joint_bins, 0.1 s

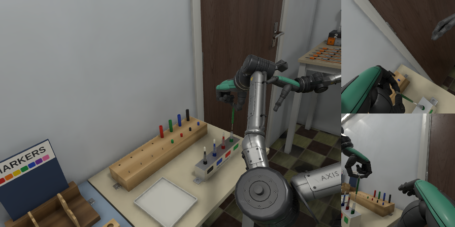R joints 29 69 -51 112 -151 -18 -119, 489 -127 141, 31 79 -53, 69 19 70, 96, tips 15 -12 123, 21 106 124, 4 106 125, -13 107 122, -28 104 102. L joints 55 41 -45 119 43 -82 35, 505 84 188, 10 -4 -99, -92 38 -11, 0, tips 17 -35 106, 19 -54 108, 7 -44 71, -10 -40 64, -21 -39 58. Torso joints 271. Base. Camera 114 709 610, 64 -57 -51, -70 -70 -10

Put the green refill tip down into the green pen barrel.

128 128 128 128 128 128 128 255 128 128 128 128 128 128 128 128 128 128 128 128 128 128 128 127 128 127 128 127 129 128 0 128 128 128 128 128 128 128 128 128 128 128 128 128 128 128 128 128 128 128
